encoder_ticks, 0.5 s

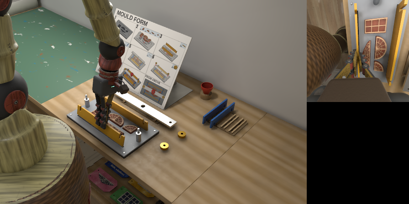R joints -51 7 45 109 5 31 -85, 238 273 59, -17 -14 -97, 73 65 -23, 5. Torso joints 255. Base. Camera 319 -649 834, 8 79 -60, 100 -10 1
1471,2130,2562,3293,2103,2398,1077,5,255,0,0,2048

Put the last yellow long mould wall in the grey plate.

1472,2134,2565,3290,2103,2393,1076,0,255,0,0,2048
